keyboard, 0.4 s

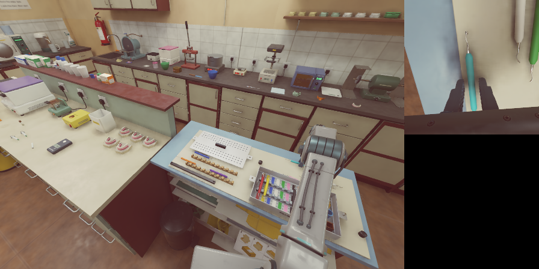R 568 703 584, 0 100 0, -47 0 -88, 23. Base. Camera 725, 0 64 77, 100 0 0

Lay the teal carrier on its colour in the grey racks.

> x23
